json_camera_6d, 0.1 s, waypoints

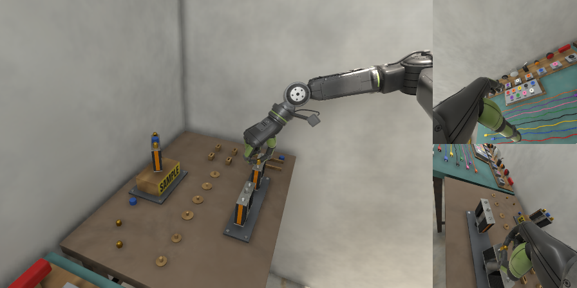R 119 57 735, -4 85 53, -92 17 -35, 2, tips 18 34 106, 19 57 109, 6 45 62, -10 42 56, -22 41 51. L -141 223 -57, -3 85 52, 99 10 -11, 96, tips 15 12 123, 21 -106 124, 4 -106 125, -13 -107 122, -28 -104 102. Base. Camera 547, 3 -85 -52
{"right": {"position": [0.119, 0.057, 0.735], "rotation": [0.392, 0.503, -0.770, -0.919, 0.175, -0.354], "gripper": 0.002, "thumb": [0.018, 0.034, 0.106], "index": [0.019, 0.057, 0.109], "middle": [0.006, 0.045, 0.062], "ring": [-0.010, 0.042, 0.056], "little": [-0.022, 0.041, 0.051]}, "left": {"position": [-0.141, 0.223, -0.057], "rotation": [0.142, -0.512, 0.847, 0.989, 0.099, -0.106], "gripper": 0.096, "thumb": [0.015, 0.012, 0.123], "index": [0.021, -0.106, 0.124], "middle": [0.004, -0.106, 0.125], "ring": [-0.013, -0.107, 0.122], "little": [-0.028, -0.104, 0.102]}, "base": [0.000, 0.000, 0.000]}

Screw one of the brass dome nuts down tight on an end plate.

{"right": {"position": [0.120, 0.065, 0.740], "rotation": [0.393, 0.503, -0.770, -0.919, 0.175, -0.354], "gripper": 0.000, "thumb": [0.018, 0.041, 0.103], "index": [0.021, 0.047, 0.103], "middle": [0.006, 0.044, 0.063], "ring": [-0.010, 0.043, 0.056], "little": [-0.021, 0.041, 0.052]}, "left": {"position": [-0.141, 0.223, -0.057], "rotation": [0.142, -0.513, 0.847, 0.989, 0.100, -0.105], "gripper": 0.096, "thumb": [0.015, 0.012, 0.123], "index": [0.021, -0.106, 0.124], "middle": [0.004, -0.106, 0.125], "ring": [-0.013, -0.107, 0.122], "little": [-0.028, -0.104, 0.102]}, "base": [0.000, 0.000, 0.000]}
